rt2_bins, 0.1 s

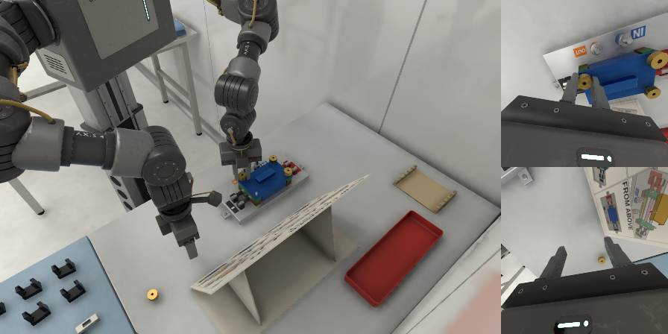R 521 -300 122, 0 0 -100, 87 -49 0, 71. L 503 -33 87, 0 0 -100, 76 65 0, 24. Base. Camera 873 -543 797, -38 57 -73, 85 53 -2

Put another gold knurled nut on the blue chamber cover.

0 128 128 128 128 128 128 91 128 128 127 128 129 108 255 128 128 128
